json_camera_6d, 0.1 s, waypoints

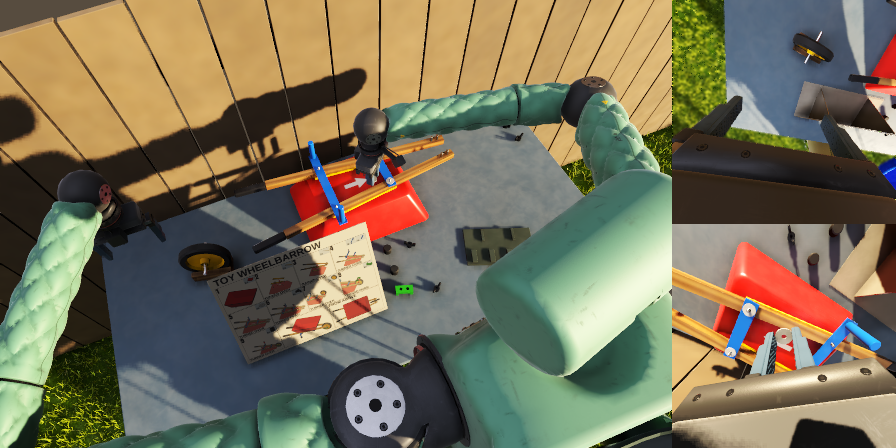R 103 -132 1316, 8 50 86, -43 80 -42, 23. L -450 47 1052, 8 50 86, 93 -34 11, 110. Base. Camera 1303, -8 -50 -87
{"right": {"position": [0.103, -0.132, 1.316], "rotation": [0.899, 0.336, -0.282, -0.430, 0.798, -0.422], "gripper": 0.023}, "left": {"position": [-0.450, 0.047, 1.052], "rotation": [-0.348, -0.799, 0.491, 0.934, -0.338, 0.112], "gripper": 0.110}, "base": [0.000, 0.000, 0.000]}

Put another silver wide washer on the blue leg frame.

{"right": {"position": [0.061, -0.115, 1.310], "rotation": [0.734, 0.559, -0.386, -0.675, 0.664, -0.323], "gripper": 0.000}, "left": {"position": [-0.450, 0.047, 1.052], "rotation": [-0.348, -0.799, 0.490, 0.934, -0.338, 0.113], "gripper": 0.110}, "base": [0.000, 0.000, -0.001]}
